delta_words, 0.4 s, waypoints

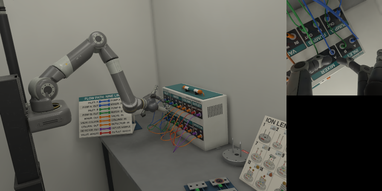R 90 469 1601, 75 23 62, -43 -54 73, 12, tips 0 -19 158, 30 125 157, 0 17 160, -30 124 158. Base. Camera 689, -3 25 97, 99 11 0

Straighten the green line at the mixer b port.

R right 14 down 12 away 13 tipaway 0 open 1t500500499i500499500m500500500r500501500 B500500500
